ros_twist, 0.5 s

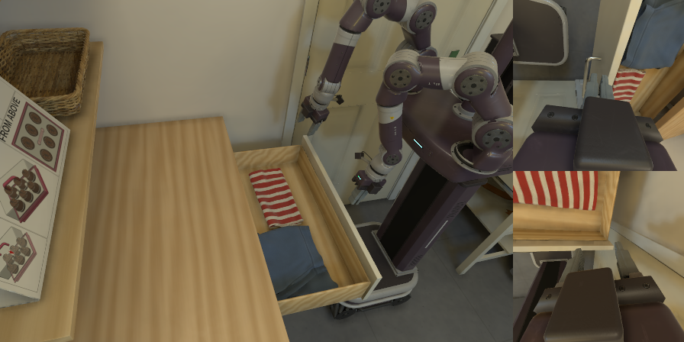R 377 -238 949, 8 -24 -97, 29 -92 26, 59. L 282 57 837, 27 1 -96, 96 0 27, 7. Base. Camera 877 700 1755, -22 -66 -72, -97 25 7

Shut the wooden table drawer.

right_twist: {linear: {x: 0.000, y: -0.032, z: 0.008}, angular: {x: -0.03, y: -0.02, z: 0.04}}
right_gripper: {position: 0.059}
left_twist: {linear: {x: 0.011, y: -0.031, z: -0.074}, angular: {x: 0.00, y: -0.03, z: -0.01}}
left_gripper: {position: 0.000}
cmd_vel: {linear: {x: 0.000, y: 0.000}, angular: {z: 0.000}}
